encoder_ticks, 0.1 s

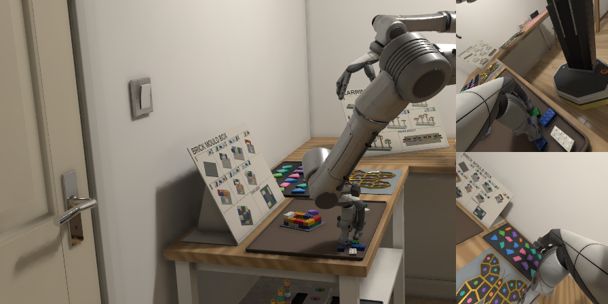R joints 35 103 -28 112 -92 58 -150, 526 -421 297, 0 0 -100, 100 0 0, 104, tips 9 -10 133, 25 112 135, 7 113 135, -11 113 131. L joints 84 57 -126 87 -20 45 57, 534 222 13, 0 0 -100, 44 90 0, 4, tips 17 -36 122, 19 -66 124, 7 -47 80, -11 -43 71. Torso joints 721. Camera 469 1637 528, 24 -95 -19, -97 -23 -6
2448,3222,1733,3324,997,2708,347,104,9,-10,133,25,112,135,7,113,135,-11,113,131,2998,2700,611,3040,1820,2562,2699,4,17,-36,122,19,-66,124,7,-47,80,-11,-43,71,721

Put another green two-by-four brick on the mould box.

2448,3222,1733,3324,997,2708,347,104,9,-10,133,25,112,135,7,113,135,-11,113,131,2998,2700,611,3040,1820,2562,2699,2,17,-38,122,19,-63,123,6,-47,80,-11,-43,72,721
